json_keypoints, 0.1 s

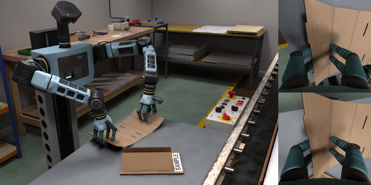R 497 -134 23, -1 19 -98, -2 98 19, 28, tips 19 -22 131, 19 22 131, -19 22 131, -19 -22 131. L 495 156 23, 0 -20 -98, 0 -98 20, 27, tips 18 22 131, 19 -22 132, -19 -22 131, -19 22 131. Base. Camera 1392 -912 708, -62 70 -36, 75 66 -2
{"right": {"points": [498.1, -157.7, 140.8, 497.3, -157.8, 18.5, 496.5, -110.9, 27.8], "thumb": [18.6, -21.8, 130.8], "index": [18.6, 22.1, 130.9], "middle": [-18.6, 22.2, 130.9], "ring": [-18.6, -21.7, 130.8]}, "left": {"points": [495.3, 180.4, 140.7, 495.4, 133.0, 28.0, 495.3, 179.0, 18.5], "thumb": [18.4, 21.5, 131.0], "index": [18.6, -21.7, 131.7], "middle": [-18.6, -21.7, 131.5], "ring": [-18.6, 21.7, 131.0]}, "base": [0.0, 0.0, 0.000]}

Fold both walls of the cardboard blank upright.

{"right": {"points": [498.0, -131.0, 137.4, 497.4, -157.1, 17.9, 496.6, -109.7, 17.0], "thumb": [18.7, -21.5, 131.3], "index": [18.6, 22.2, 131.2], "middle": [-18.6, 22.1, 131.4], "ring": [-18.6, -21.3, 130.7]}, "left": {"points": [496.3, 153.7, 138.5, 496.0, 131.6, 18.3, 495.9, 178.3, 18.8], "thumb": [18.4, 21.4, 131.1], "index": [18.6, -21.2, 131.5], "middle": [-18.6, -21.2, 131.6], "ring": [-18.6, 21.7, 131.4]}}
